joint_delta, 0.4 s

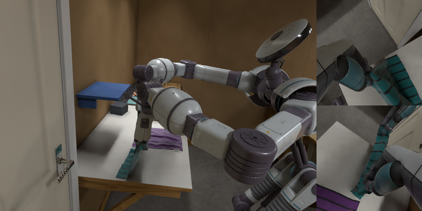R joints 120 26 -89 87 100 -79 -30, 741 2 1053, 1 -38 -93, 1 93 -38, 0, tips 20 51 153, 30 60 154, 5 62 155. L joints 107 51 -75 103 85 -100 141, 718 214 1031, 1 -57 -82, 0 -82 57, 0, tips 19 -50 153, 31 -60 154, 5 -63 156. Torso joints 452. Base. Camera 620 1102 1509, 4 -95 -32, -100 -7 7

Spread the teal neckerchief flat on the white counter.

R493507496525493511517501t506530486i499482491m501489494 L491511498520498506508500t506471488i497518491m502512493 B500500500
